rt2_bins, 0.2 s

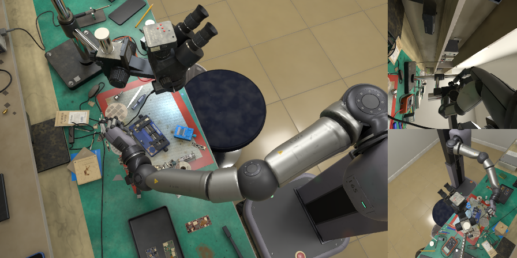R 604 -431 189, -23 -85 -47, 63 -50 59, 25, tips 13 13 90, 13 65 91, 5 36 62, -9 33 56. Camera 534 -1 1029, -14 -36 -92, -93 36 0

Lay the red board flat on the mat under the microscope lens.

0 129 144 118 159 168 149 173 128 128 128 128 128 128 128 128 128 128 128 128
